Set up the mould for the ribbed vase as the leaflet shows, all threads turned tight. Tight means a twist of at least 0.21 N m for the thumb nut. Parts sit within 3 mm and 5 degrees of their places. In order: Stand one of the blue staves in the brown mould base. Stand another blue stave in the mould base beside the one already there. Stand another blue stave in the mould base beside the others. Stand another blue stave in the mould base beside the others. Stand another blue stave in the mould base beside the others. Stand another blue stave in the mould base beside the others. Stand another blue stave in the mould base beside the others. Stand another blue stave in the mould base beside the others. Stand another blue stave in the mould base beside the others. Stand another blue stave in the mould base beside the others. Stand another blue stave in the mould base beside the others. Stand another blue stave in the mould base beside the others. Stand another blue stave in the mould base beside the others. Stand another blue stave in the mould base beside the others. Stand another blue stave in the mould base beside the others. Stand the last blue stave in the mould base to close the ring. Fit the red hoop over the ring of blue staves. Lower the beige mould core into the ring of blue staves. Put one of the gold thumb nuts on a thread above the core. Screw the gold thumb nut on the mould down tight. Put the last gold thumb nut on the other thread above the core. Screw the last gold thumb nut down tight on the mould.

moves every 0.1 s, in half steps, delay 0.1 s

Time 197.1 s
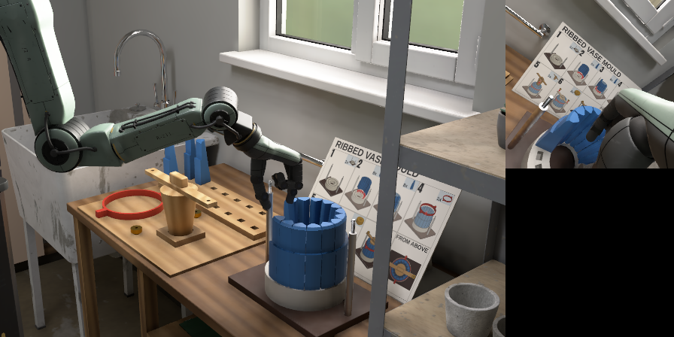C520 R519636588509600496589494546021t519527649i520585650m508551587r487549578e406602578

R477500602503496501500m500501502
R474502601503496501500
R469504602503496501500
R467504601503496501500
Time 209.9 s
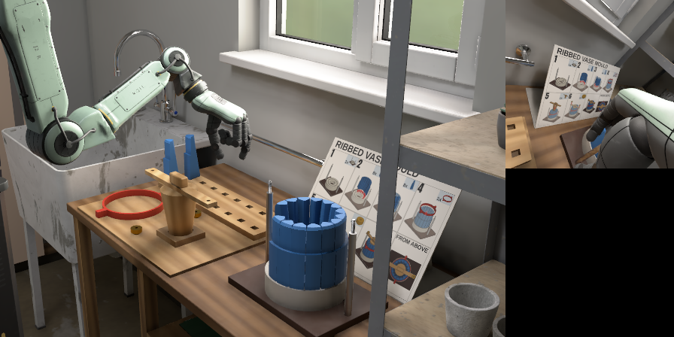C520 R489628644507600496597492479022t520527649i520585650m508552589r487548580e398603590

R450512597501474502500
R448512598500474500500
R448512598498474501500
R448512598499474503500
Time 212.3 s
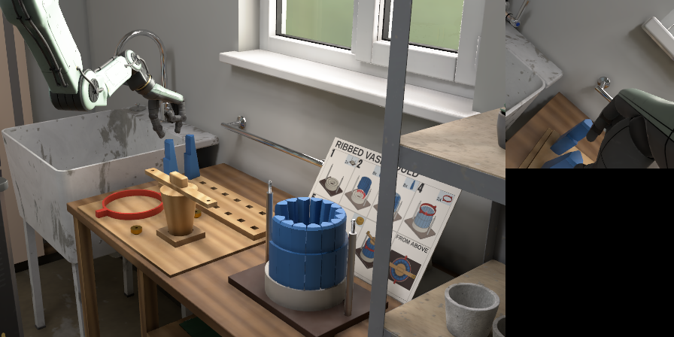C520 R439645741510599497577494564022t520527649i520585650m508552589r487548580e398587635

R503532501t500501500i500498500
R503540501t500505500i500495500
R502540499i501495500
R501536497t500504500i501494500
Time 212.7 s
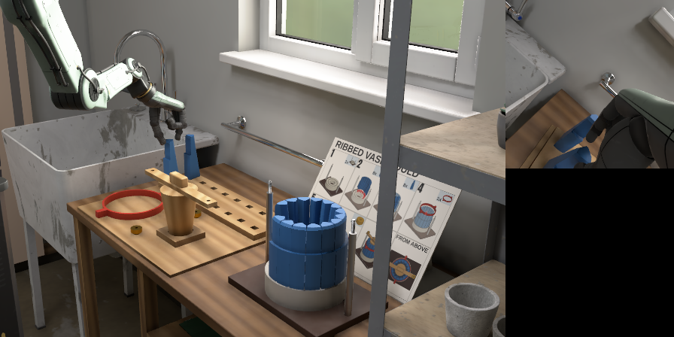C520 R439652741510599497577494564018t520530649i520582650m508552589r487548580e398587636

R500526500t500504500i501495500
R500514500t500504500i500495500
Rt500504500i500495500
Rt500502499i500496499
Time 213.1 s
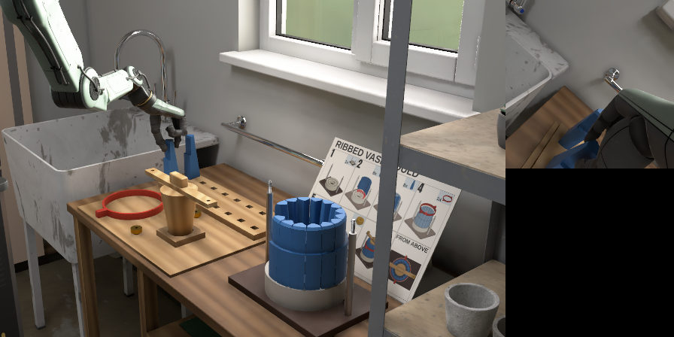C520 R439657741510599498577494564011t520534649i521577650m508552589r487548580e398586636

Rt501510497i502489496m500500498r500500497
Rt501518495i503483494m500500496r500500496
Rt502520494i503482494
Ri503482494m500500496r500500496
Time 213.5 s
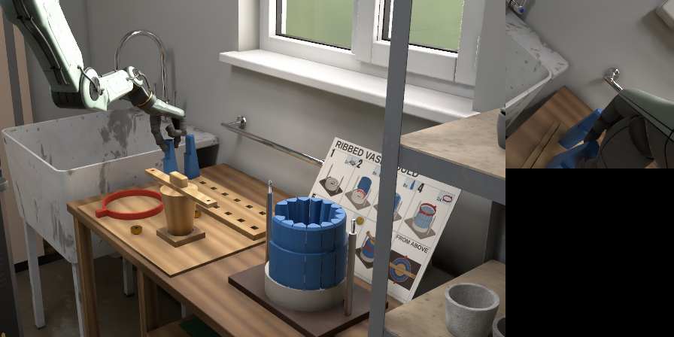C520 R439657741510599498577494564009t519535648i521575650m508552586r487548576e398586636

Rm500500496
Rm500500496r500500497
R500498500i502481494m500500496r500501497
R500488500
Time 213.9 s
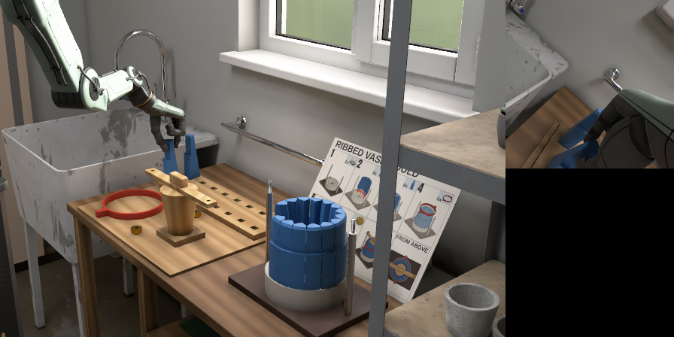C520 R439657741510599498577494564009t519535648i522575650m508552581r487548573e398586636

R500478500m500500496r500501497
R500472500
R500470500m500501497r500501498
R503470494499502498500
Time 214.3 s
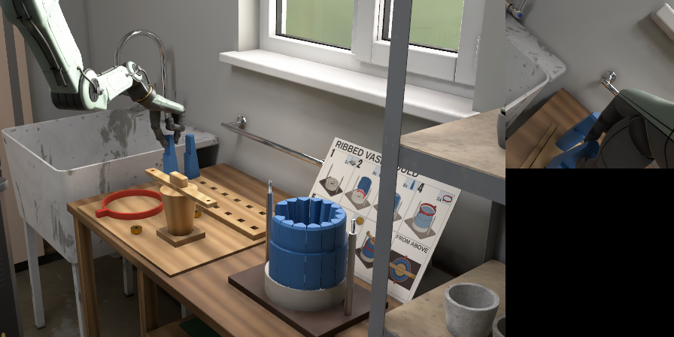C520 R439652741510599498577494564009t519535648i521575650m508552577r487550569e398587635

R508474486m500501499r500502498
R517480467500506500500
R529484446500508500500
R538488427499510498500
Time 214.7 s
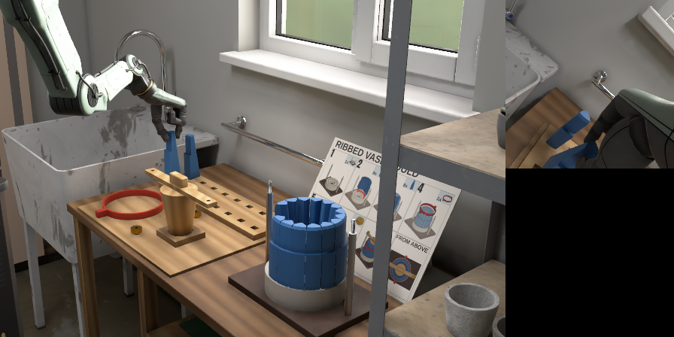C520 R442647736511599497579493561009t520536648i521574650m508554576r487552567e398589632

R545490415499514498500
R548490409497516499500
R549490406497514499500
R549492406499514498500
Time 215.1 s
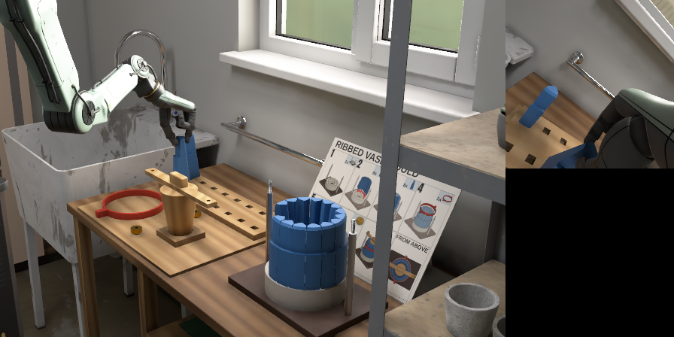C520 R451645717511599496585493553009t520536648i521574650m508554576r487552567e399596618

R548492404499514498500
R550490403497516499500
R551492405497516499500
R549492406499514498500
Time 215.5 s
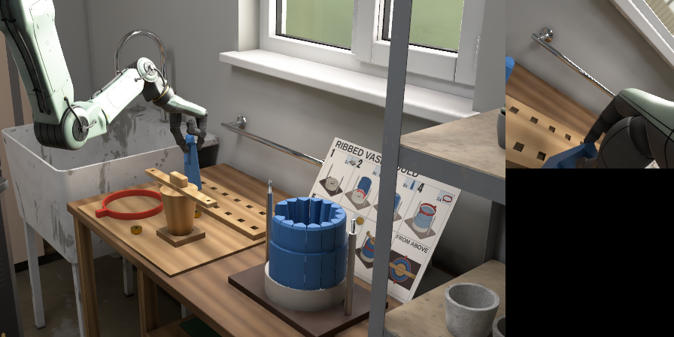C520 R462643695511599494590493543009t520536648i521574650m508554576r487552567e398600604

R549492406499514498500
R548492404497516499500
R548492404496516498500
R548492404496514498500
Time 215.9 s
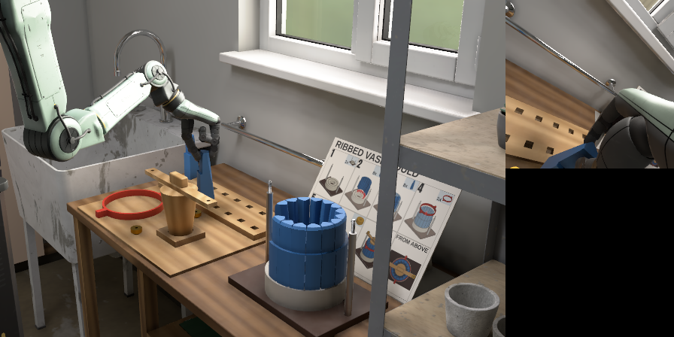C520 R473641674510599493594493533009t520536648i521574650m508554576r487552567e396603593

R549492406499514498500
R546492405499516498500
R545492404496516498500
R543492403496516498500
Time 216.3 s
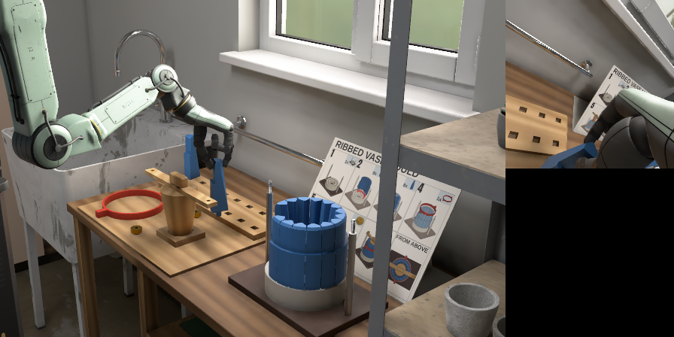C520 R483639652510599491597492522009t520536648i521574650m508554576r487552567e392604585

R539492401497516499500
R536492400497516499500
R535492398497518499500
R533494399498518501500
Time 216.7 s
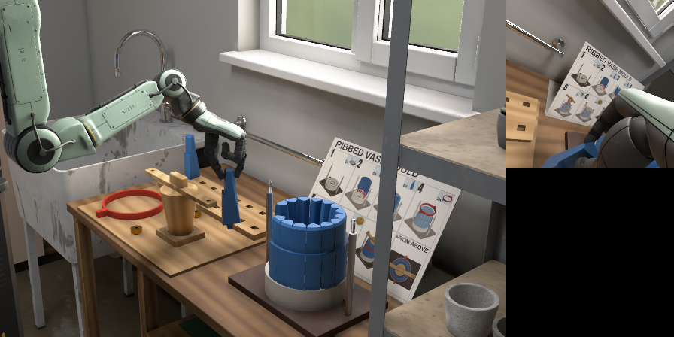C520 R491638630509599489599492510009t520536648i521574650m508554576r487552567e389604580

R533496399497518502500
R538498399497520502500
R543498403498520501500
R549502411500518500500
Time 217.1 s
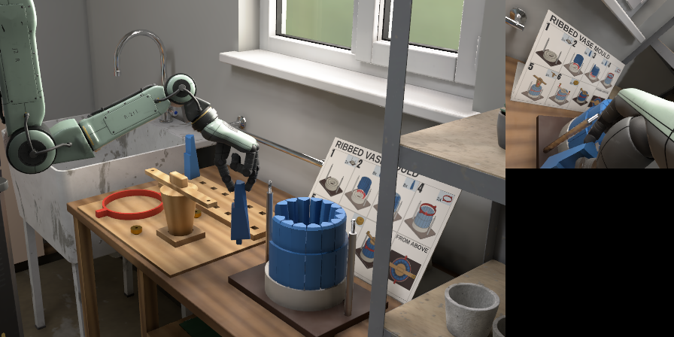C520 R498637607505599487600494496009t520536648i521574650m508554576r487552567e388604580

R556504418500518500500
R558506438502516499500
R556506458502512499500
R546506475501508497500
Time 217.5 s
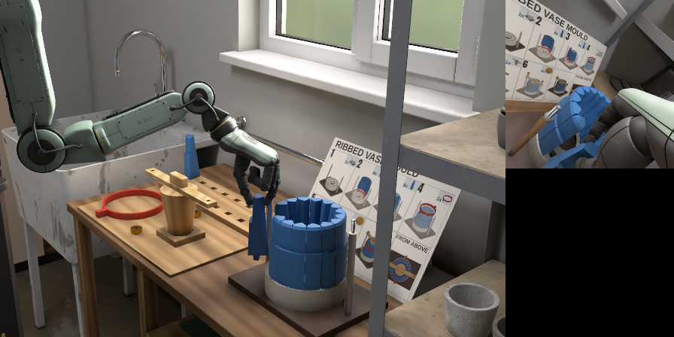C520 R510638591503599489599495484009t520536648i521574650m508554576r487552567e394604581

R534504487501506497500
R522504494501504497500
R515502498
R507500500
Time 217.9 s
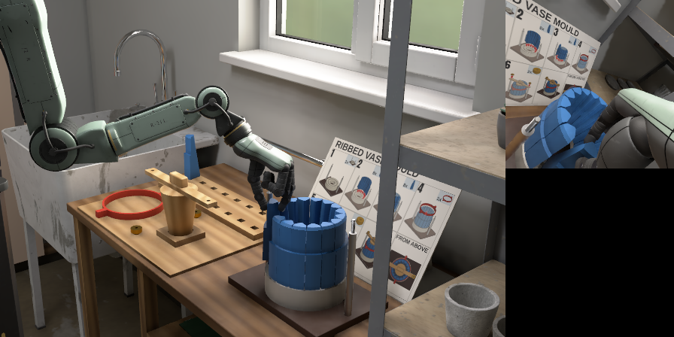C520 R517640588504599490598494480009t520536648i521574650m508554576r487552567e401603582

hold
hold
R500500500502500499500
hold
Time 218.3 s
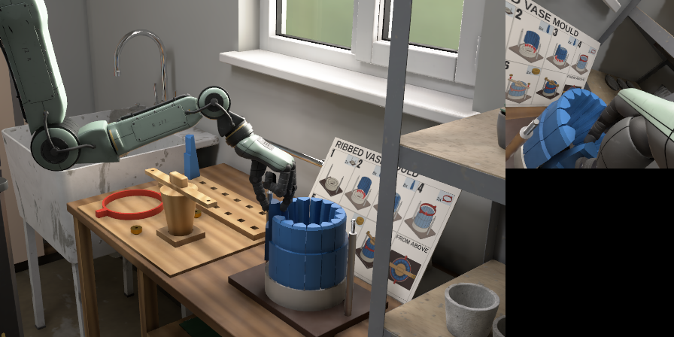C520 R517640588504599490598494480009t520536648i521574650m508554576r487552567e401603582

hold
R502496503497506499500
R502496508496510498500
R503496510496512498500
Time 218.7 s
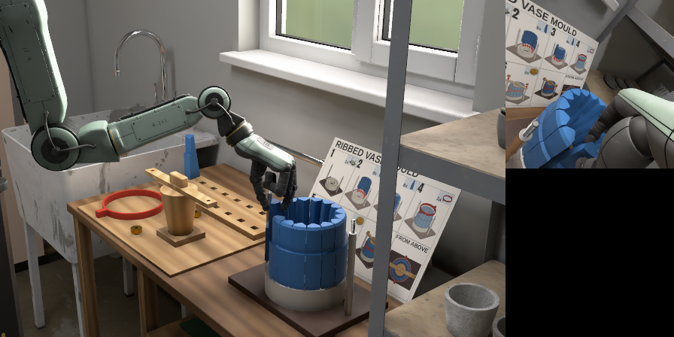C520 R518639588505599489597493477009t520536648i521574650m508554576r487552567e402603582

R504494507497512499500
R504494507497512499500
R504496507497512499500
R500502504
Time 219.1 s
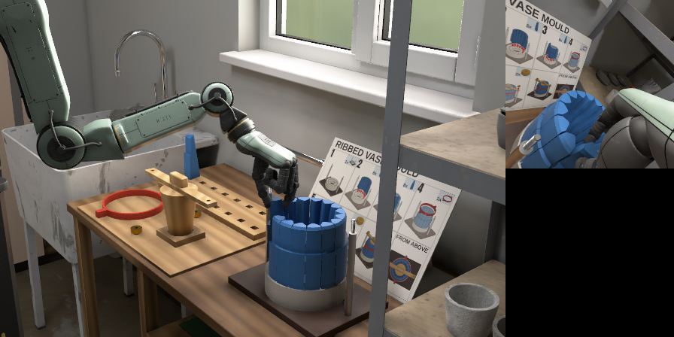C520 R519639590505599486594491468009t520536648i521574650m508554576r487552567e404603583

R500506500
R500508500
R500508500
R500510500
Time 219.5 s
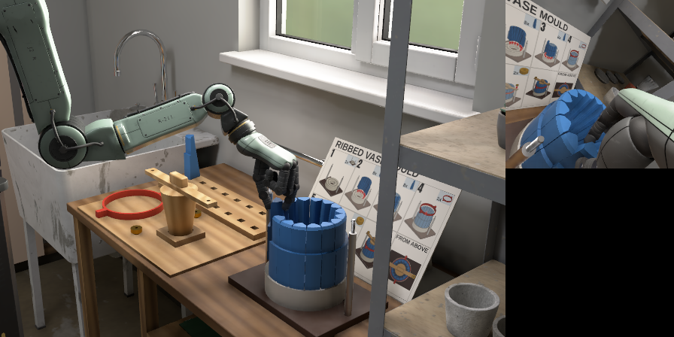C520 R519640590504599486594491467009t520536648i521574650m508554576r487552567e404602584

R500510500
hold
hold
hold
R497506499499500498500
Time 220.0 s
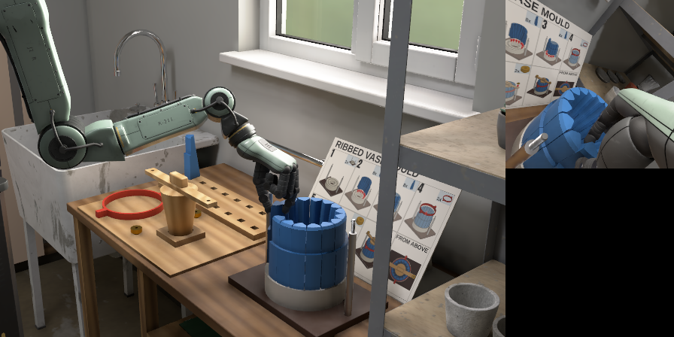C520 R519642590504599486594491467009t520536648i521574650m508554576r487552567e404602584

R497512499t501514496i502486495
R498510501t501505499i501495499
R500504500t500499500i500501500
R500502500
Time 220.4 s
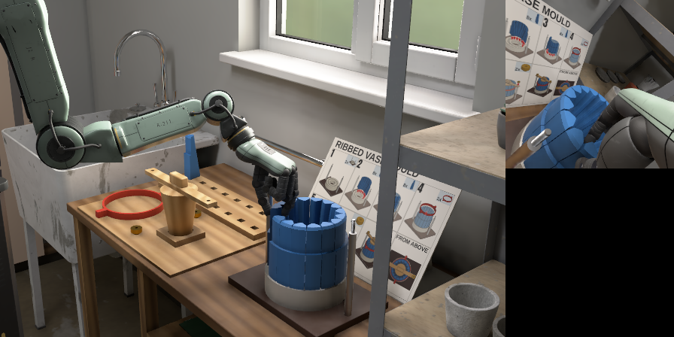C520 R519644590505599485594490467010t520535648i521574650m508554576r487552567e403603584

R500498500t500499500
R500486500i500501500
R500472500t500497500i499503500
R498464501t500493500i499508500m500499503r500499504
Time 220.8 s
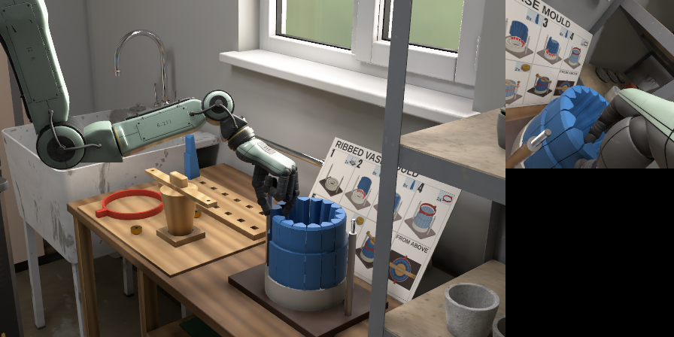C520 R519643590505599485594490467012t520533648i521576650m508554576r487552567e403603584

R498464504t500494500m500500505r500497507
R494464517500498500500t500497500m500498509r500497508
R490466534502494499500m500499509r500498507
R482472557502490499500m500500503r500500505
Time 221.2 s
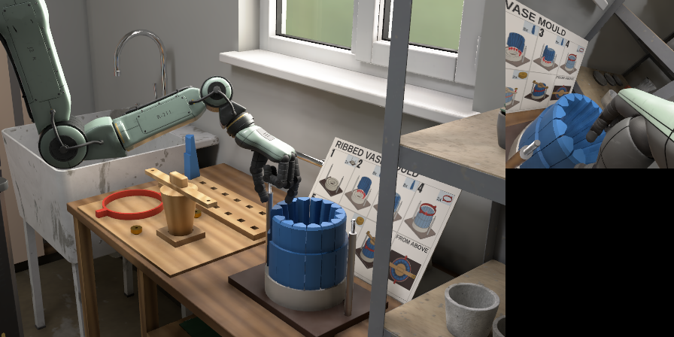C520 R518635592505599486594490467022t519528648i520584650m508553581r487549574e404602584

R476480577503486501500m499500503
R469486590503484501500m499500503r500500502
R466492596504482500500m500500503
R465496597505482501500m500501502
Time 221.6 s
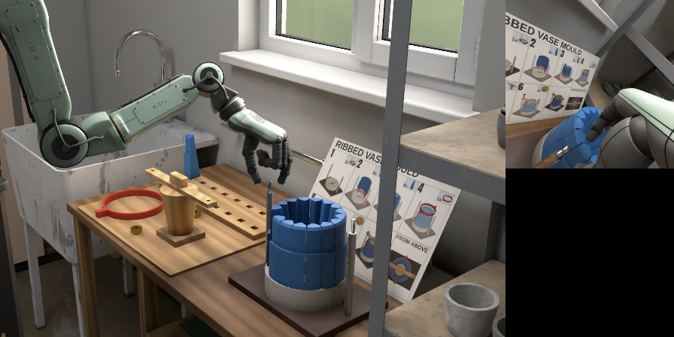C520 R513630608507599488597490477021t519528648i520585650m508552587r487549579e403603586

R463500598505482501500
R461502599505482501500
R460504598505480501500
R460506598505480501500
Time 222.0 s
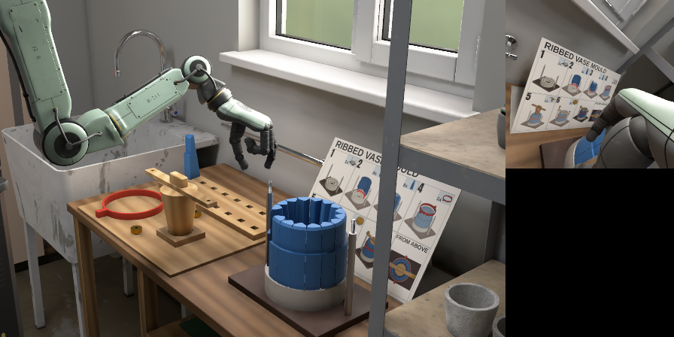C520 R505629630509599492599490490022t519528648i520585650m508552589r487548579e401603589

R460508598505482501500
R459508596505482501500
R459508596505482501500
R457508597504482502500
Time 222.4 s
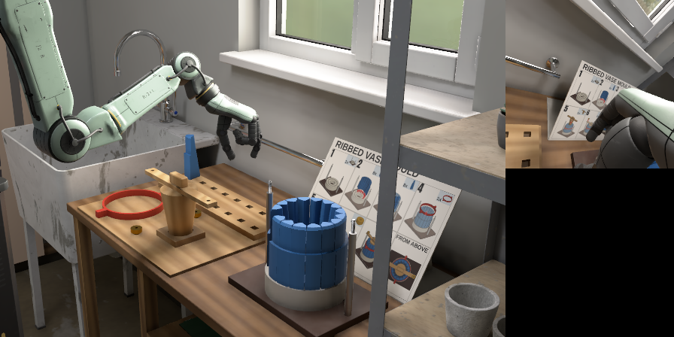C520 R497631652509599496600491504022t519528648i520585650m508552589r487548579e401602592

R457508597504482502500
R460510598505482501500
R460510598505480501500
R459508596505480501500
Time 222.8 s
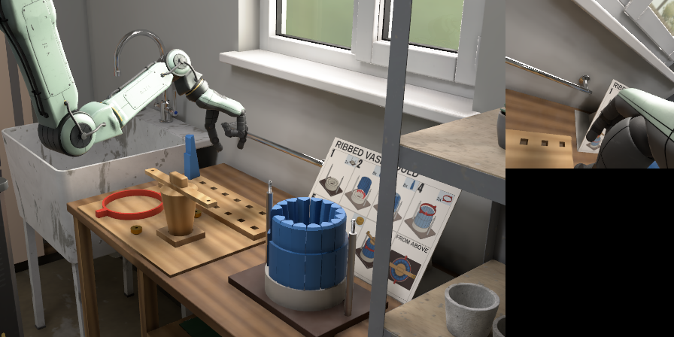C520 R488633673509600499598491517022t519528648i520585650m508552589r487548579e403601599

R459508596505482501500
R459508596505482504500
R459510596505482504500
R459510596504482502500
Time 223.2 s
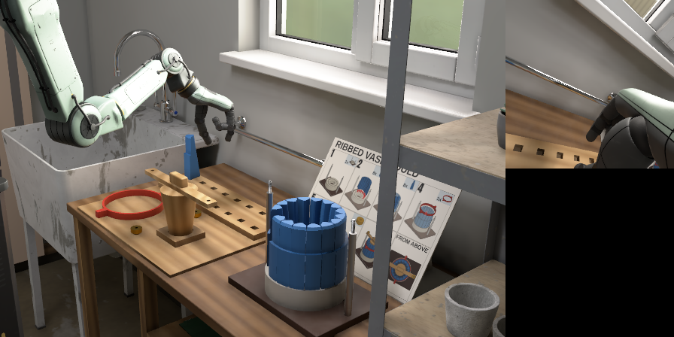C520 R478635695507600503595492530022t519528648i520585650m508552589r487548579e404599607

R459508596505482501500
R459508596505482501500
R459510596504482502500
R459510596505480504500
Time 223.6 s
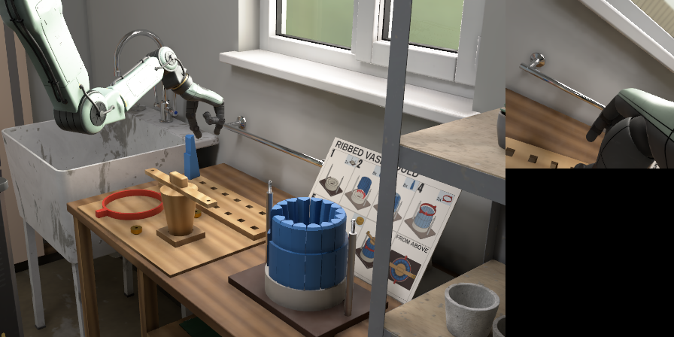C520 R469637717505600506590493543022t519528648i520585650m508552589r487548579e406594619

R459510596505480504500
R462510592504482502500
R464512589504484502500
R469514577504486502500
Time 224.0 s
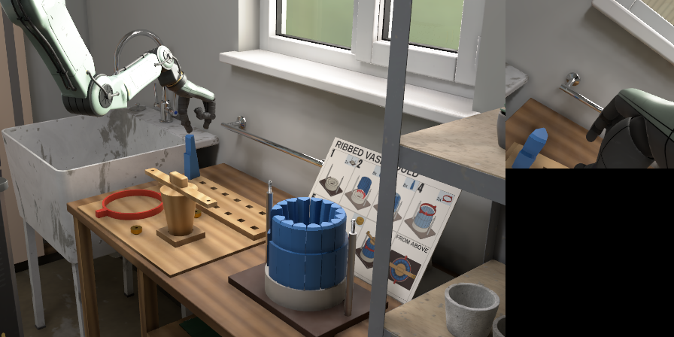C520 R460640738502600508583494555022t519528648i520585650m508552589r487548579e407587632

R475516561504488502500
R484520540504492502500
R492520521503496501500
R500512507
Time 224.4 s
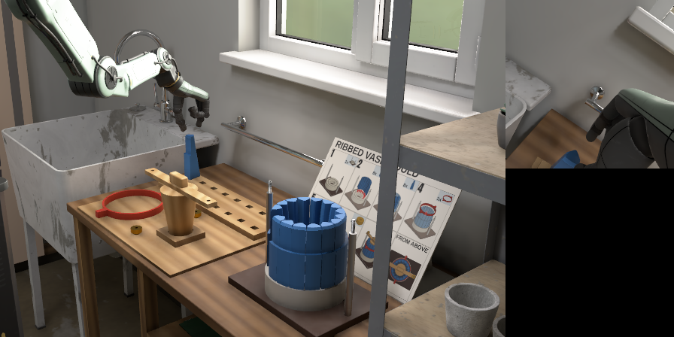C520 R454643752499600510578494562022t519528648i520585650m508552589r487548579e408580642

hold
R502500499
hold
R500502500
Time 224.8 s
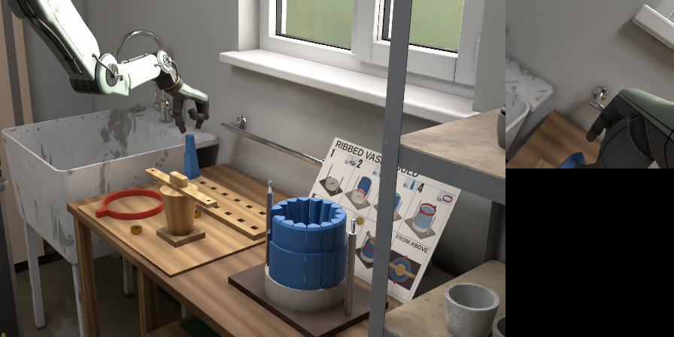C520 R454645753499599510578494563022t519528648i520585650m508552589r487548579e408579643

R502516499
R502530499i500498500
R502538499t500504500i500495500
R500540500i500495500
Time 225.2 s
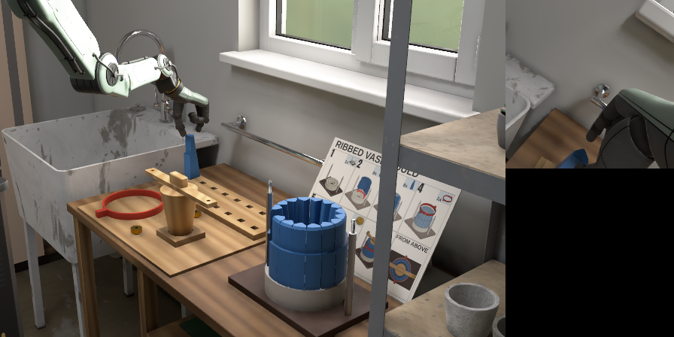C520 R454649753499599510578494563022t519528648i520584650m508552589r487548579e408579644

R500536500i500494500
R500526500t500503501i501494500
R500514500i501494500
Rt500504500i501494500
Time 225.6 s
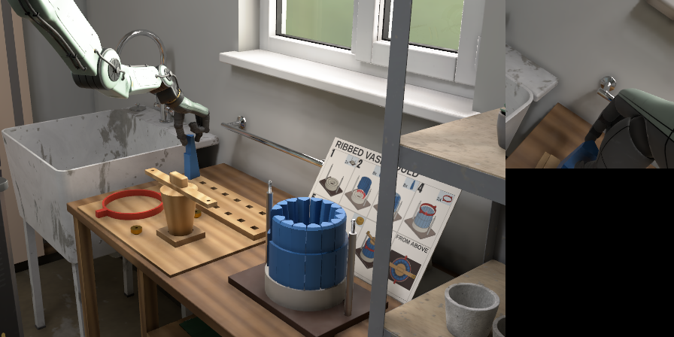C520 R454656753499599510578494563014t519532648i521577650m508552589r487548579e409576646

Rt500501500i500499500
Rt501509498i501492498m500500499r500500499
Rt501516496i502485495m500500496r500500496
Rt502522493i503480492
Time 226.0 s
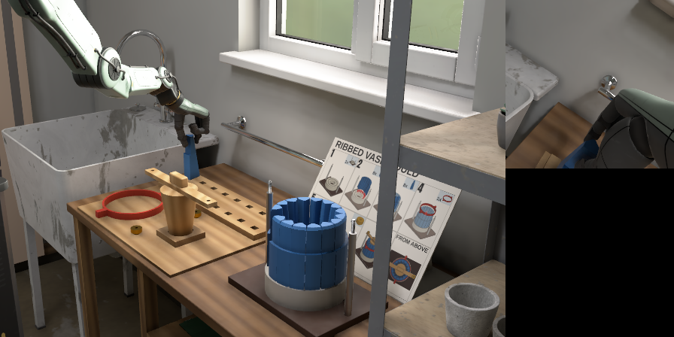C520 R454657753499599511578494563011t520533649i521574650m508553589r487548579e409576647

Rm500500496r500500496
Rt502522494i503480493m500500496r500500497
Rt502521494m500500496r500500497
R500498500m500500496r500501497
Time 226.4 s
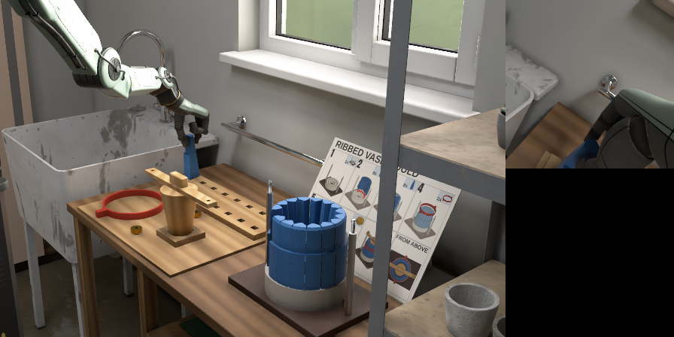C520 R454657753499599511578494563010t519535649i521574650m508553583r487548574e409576647

R500490500m500500496r500501497
R500480500
R500472500m500500497r500501497
R501468497
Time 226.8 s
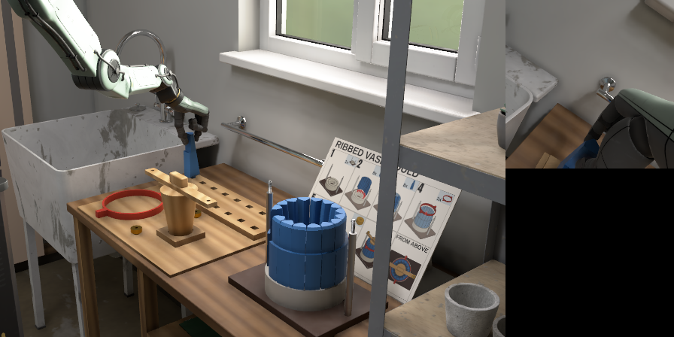C520 R454654753499599511578494563010t519535649i521574650m508553579r487549570e409577646

R503468494m500501498
R504474484500502500500m500501498r499502499
R511482463500504500500
R518486443500506500500
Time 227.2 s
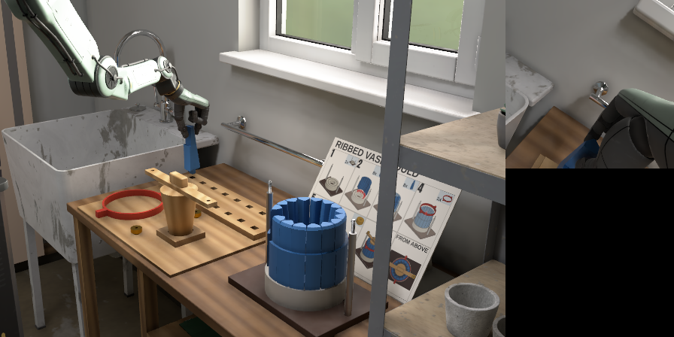C520 R455648751500599511578494562010t519535649i521574650m508554576r486551568e408580642

R524488423500508500500
R530488408500508500500
R533492399500510500500
R535494398500510500500
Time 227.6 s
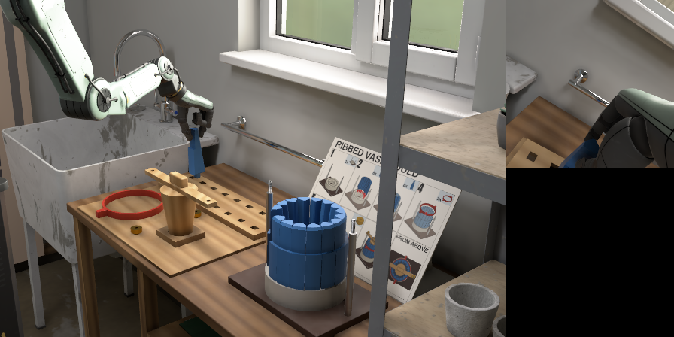C520 R460646733500599511582493557010t519535649i521574650m508554576r486552568e406590627

R533494399500510500500
R532494397497510499500
R534494396497512499500
R534494396500512500500
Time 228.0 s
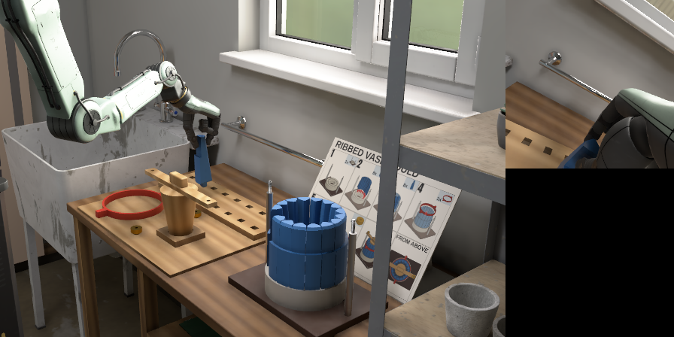C520 R467644710502599511586493551010t519535649i521574650m508554576r486552568e404598610

R534494396500510500500
R534496396497510499500
R535496398497512499500
R533494399499512498500
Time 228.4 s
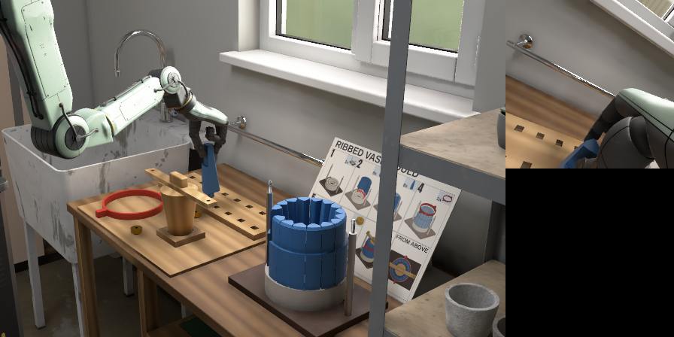C520 R475643687503599511590493543010t519535649i521574650m508554576r486552568e399602596

R532494397499510498500
R534494396499510498500
R534494396500510500500
R532494397498510501500
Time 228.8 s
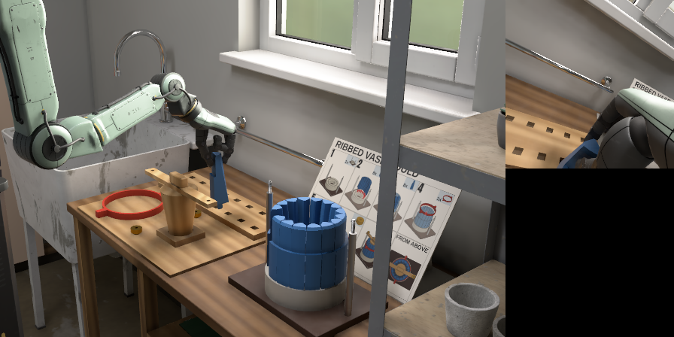C520 R482641664504599512593492536010t519535649i521574650m508554576r486552568e393604585

R531494398497512499500
R530494397497512499500
R528494398497512499500
R527494396499510498500
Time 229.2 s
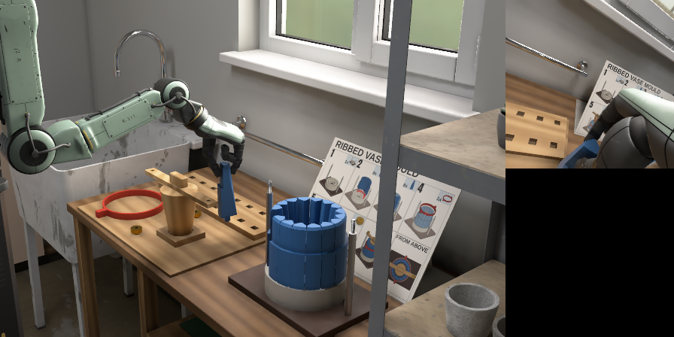C520 R488640641505599511596493528010t519535649i521574650m508554576r486552568e386604579

R525494397500510500500
R524494395498512501500
R524494395497512499500
R521494395497512499500
